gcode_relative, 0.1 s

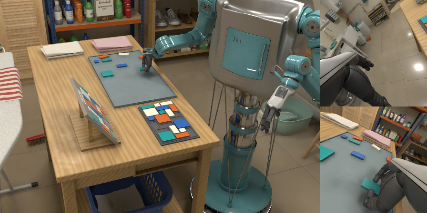R 174 -523 884, 25 -19 -95, -60 -80 0, 11, tips 17 29 106, 18 64 108, 6 44 67. L 360 252 1006, -3 0 -100, -100 0 3, 96, tips 15 12 123, 21 -106 124, 4 -106 125. Base. Camera 1524 619 1782, -67 -51 -54, -62 78 3

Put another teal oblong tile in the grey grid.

T1 G91 G1 X20.2 Y17.8 Z2.0 A0.2 B0.1 C4.5 S0.0
T1 M100 (middle) 0.0 0.0 -0.9
